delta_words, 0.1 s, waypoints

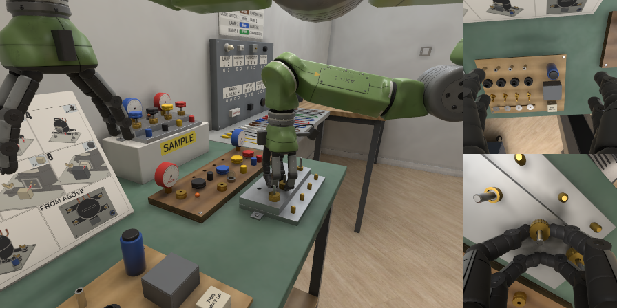R 110 296 583, 0 100 0, 16 0 -99, 17, tips 19 -16 145, 18 17 146, -18 4 140, -18 -4 140. L -215 110 339, 0 100 0, 59 0 81, 126, tips 18 74 147, 18 -74 147, -18 -74 147, -18 74 147. Base. Camera 323, 0 35 94, 100 0 0

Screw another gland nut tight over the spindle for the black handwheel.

R right 3 away 12 cw 42 close 15t500543469i500445451m500460464r500540463 L right 0 tipaway 0 B500500500
